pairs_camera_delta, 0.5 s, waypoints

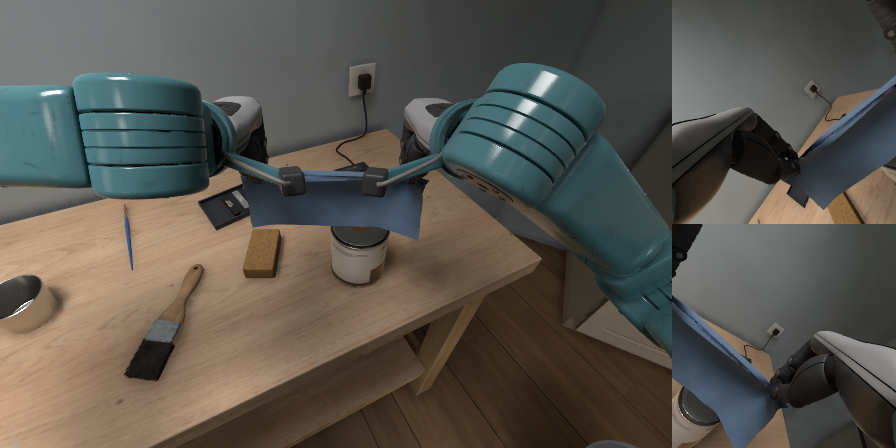R 98 -75 422, 0 39 92, -1 -92 39, 0, tips 14 35 125, 21 47 124, 5 46 125. L -104 -76 420, -1 38 93, 0 93 -38, 0, tips 16 -34 125, 22 -48 125, 4 -46 125. Base. Head 0 45. Camera 526, 0 -71 -71

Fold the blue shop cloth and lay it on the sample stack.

R: position x=+0 y=+0 z=-1 rotation rx=+0.1 ry=+0.1 rz=-0.1 thumb thumb_x=+5 thumb_y=+34 thumb_z=-16 index index_x=-3 index_y=-18 index_z=-10 middle middle_x=+0 middle_y=-10 middle_z=-6 | L: position x=-1 y=+0 z=+0 thumb thumb_x=+3 thumb_y=-34 thumb_z=-16 index index_x=-4 index_y=+21 index_z=-11 middle middle_x=+1 middle_y=+10 middle_z=-5 | base forward=-69 left=+123 turn_left=+3.6
